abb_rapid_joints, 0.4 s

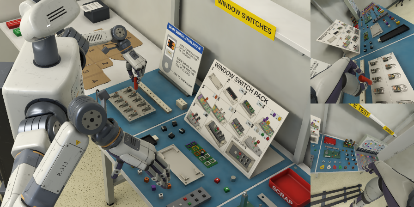R joints 16 88 38 124 98 -105 34, 350 -395 545, 0 0 -100, 100 0 0, 96, tips 15 -12 123, 21 106 124, 4 106 125, -13 107 122, -28 104 102. L joints -46 44 50 93 98 -72 -75, 256 573 112, 4 -3 -100, -81 58 -5, 5, tips 15 -32 124, 16 -59 125, 7 -45 63, -11 -43 56, -22 -42 51. Torso joints 828. Base. Camera 423 -1174 1392, -4 78 -63, 100 5 0
T_ROB_R: MoveAbsJ [16.0,87.8,38.3,124.0,98.1,-105.4,34.0], vmax, fine, tool0;
T_ROB_R: g_MoveTo 96.0;
T_ROB_R: Set_thumb [14.9,-12.0,123.1];
T_ROB_R: Set_index [21.1,105.6,124.2];
T_ROB_R: Set_middle [3.9,106.3,125.3];
T_ROB_R: Set_ring [-12.5,106.7,121.6];
T_ROB_R: Set_little [-28.1,104.4,102.2];
T_ROB_L: MoveAbsJ [-46.3,43.8,49.9,92.6,98.2,-72.1,-74.6], vmax, fine, tool0;
T_ROB_L: g_MoveTo 4.6;
T_ROB_L: Set_thumb [15.4,-32.2,123.9];
T_ROB_L: Set_index [15.9,-58.7,124.9];
T_ROB_L: Set_middle [7.0,-44.9,62.9];
T_ROB_L: Set_ring [-10.6,-42.9,55.6];
T_ROB_L: Set_little [-22.2,-42.1,50.6];
Set_torso [828.3];
Set_base [0.0,0.0,0.0];

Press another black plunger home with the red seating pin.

T_ROB_R: MoveAbsJ [15.9,87.8,38.2,124.0,98.0,-105.4,34.0], vmax, fine, tool0;
T_ROB_L: MoveAbsJ [-46.6,44.4,50.1,88.7,99.8,-72.7,-78.2], vmax, fine, tool0;
T_ROB_L: g_MoveTo 0.0;
T_ROB_L: Set_thumb [18.9,-58.2,113.9];
T_ROB_L: Set_index [20.7,-33.6,113.0];
T_ROB_L: Set_middle [6.9,-44.4,63.1];
T_ROB_L: Set_ring [-10.8,-43.1,55.2];
T_ROB_L: Set_little [-21.8,-42.1,50.6];
Set_base [-0.1,0.1,0.0];
